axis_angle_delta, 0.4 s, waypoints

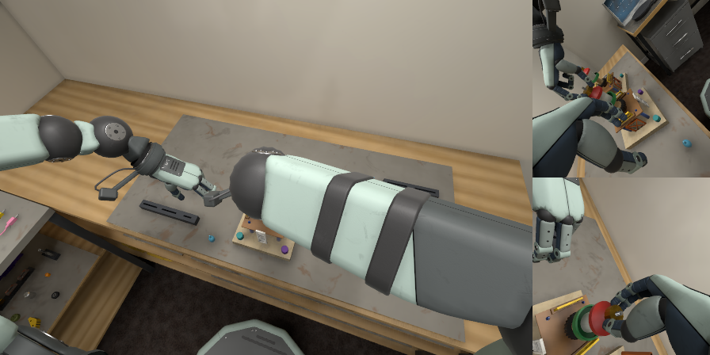R 467 38 237, 0 0 -100, 92 39 0, 19, tips 12 23 105, 20 53 105, 5 56 106, -8 36 47. L 410 181 204, 0 0 -100, -21 98 0, 51, tips 13 -8 105, 20 -71 106, 5 -71 105, -8 -34 56. Base. Camera 219 -87 675, 50 23 -83, 32 -94 -7

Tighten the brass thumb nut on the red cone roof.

right position: 0.0 0.1 0.0; rotation: 0.00 0.01 -1.00 17.5; gripper: 0.4; thumb: 0.1 1.3 -0.3; index: -0.1 -0.4 -0.1; middle: 0.0 -0.7 -0.3; ring: 0.0 -0.1 0.1
left position: 0.0 0.0 0.1; gripper: 5.1; thumb: 0.0 -0.1 0.1; index: 0.0 0.0 0.0; middle: 0.0 0.0 0.0; ring: 0.0 0.0 -0.1
base: 0.0 0.0 0.0
